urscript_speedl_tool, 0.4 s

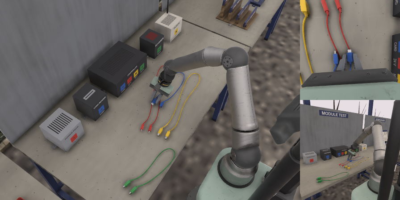R 32 1194 918, -34 92 -17, -86 -23 46, 20. Camera 1217, 0 79 61, 100 -1 0

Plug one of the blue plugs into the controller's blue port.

speedl(in_tool([-0.005, 0.021, 0.012, 0.48, 0.01, 0.16]), a=5)
rq_move(209)
